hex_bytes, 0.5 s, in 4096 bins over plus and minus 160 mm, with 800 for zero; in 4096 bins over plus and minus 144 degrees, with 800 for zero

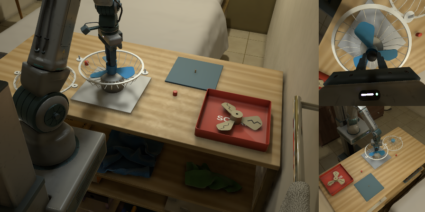R -157 675 1100, 0 100 1, -51 -1 86, 29. Base. Camera 816, 3 63 78, 100 -4 0

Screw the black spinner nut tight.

801808800802800A47FFF800800800
